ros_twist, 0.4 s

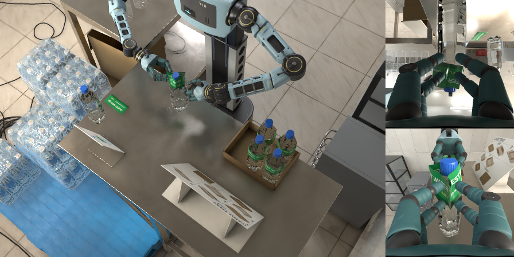R 367 0 228, 1 98 -18, 100 -1 0, 17, tips 18 -17 131, 19 16 131, -19 16 131, -19 -16 131. L 366 124 217, -2 -82 -57, 100 -2 0, 16, tips 19 16 131, 19 -16 131, -19 -16 131, -19 16 131. Base. Camera 1164 836 1840, -35 -31 -88, -59 80 -5

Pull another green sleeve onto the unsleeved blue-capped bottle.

right_twist: {linear: {x: -0.001, y: -0.023, z: 0.000}, angular: {x: 0.11, y: 0.00, z: 0.00}}
right_gripper: {position: 0.018}
right_thumb: {thumb_x: 0.000, thumb_y: 0.002, thumb_z: 0.001}
right_index: {index_x: 0.000, index_y: 0.000, index_z: 0.000}
right_middle: {middle_x: 0.000, middle_y: 0.000, middle_z: 0.000}
right_ring: {ring_x: 0.000, ring_y: 0.000, ring_z: 0.000}
left_twist: {linear: {x: 0.012, y: -0.030, z: -0.004}, angular: {x: 0.00, y: 0.00, z: -0.26}}
left_gripper: {position: 0.016}
left_thumb: {thumb_x: 0.000, thumb_y: 0.000, thumb_z: 0.000}
left_index: {index_x: 0.000, index_y: 0.000, index_z: 0.000}
left_middle: {middle_x: 0.000, middle_y: 0.000, middle_z: 0.000}
left_ring: {ring_x: 0.000, ring_y: 0.000, ring_z: 0.000}
cmd_vel: {linear: {x: 0.000, y: 0.000}, angular: {z: 0.000}}
